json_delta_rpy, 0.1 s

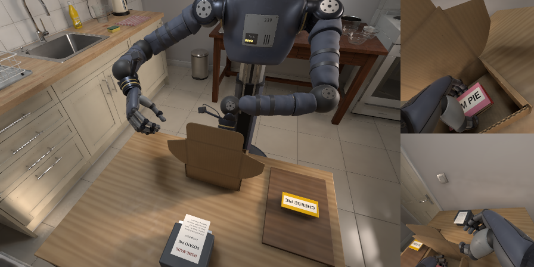R 571 -264 257, 7 82 -57, 100 -9 0, 26, tips 15 26 124, 21 68 125, 4 68 125, -12 69 122, -28 70 109. L 512 -83 45, 0 0 -100, -100 8 0, 53, tips 15 -10 124, 21 -78 125, 4 -78 126, -12 -78 122, -28 -79 109. Camera 1024 -12 680, -70 -18 -69, -24 97 -1

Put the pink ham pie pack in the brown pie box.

{"left": {"grip": 0.73, "thumb": {"thumb_x": 0.0, "thumb_y": 1.3, "thumb_z": 0.0}, "index": {"index_x": 0.0, "index_y": -3.9, "index_z": 0.0}, "middle": {"middle_x": 0.0, "middle_y": -3.6, "middle_z": 0.0}, "ring": {"ring_x": 0.0, "ring_y": -4.2, "ring_z": 0.0}, "little": {"little_x": 0.0, "little_y": -4.4, "little_z": 0.0}}}
